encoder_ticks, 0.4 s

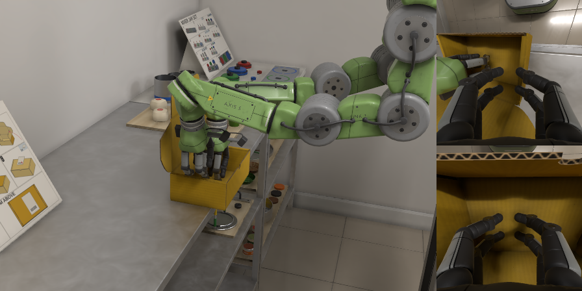R joints -20 10 49 31 35 -109 -36, 551 -31 16, 1 0 -100, -2 100 0, 18, tips 18 -18 145, 18 17 144, -18 17 145, -18 -17 145. L joints 0 -2 66 38 67 -126 -42, 547 108 107, 0 -37 -93, 0 93 -37, 20, tips 19 18 147, 18 -17 147, -18 -18 146, -18 18 146. Torso joints 757. Base. Camera 115 1332 720, 28 -88 -39, -95 -31 3
1825,2162,2610,2395,2444,806,1635,18,18,-18,145,18,17,144,-18,17,145,-18,-17,145,2052,2023,2803,2476,2806,615,1575,20,19,18,147,18,-17,147,-18,-18,146,-18,18,146,757,0,0,2048

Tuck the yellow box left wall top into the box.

1827,2163,2599,2394,2441,818,1627,27,18,-22,146,18,21,146,-18,21,146,-18,-21,146,2052,2030,2790,2474,2799,624,1568,5,19,10,147,18,-10,147,-18,-12,146,-18,13,146,757,0,0,2048
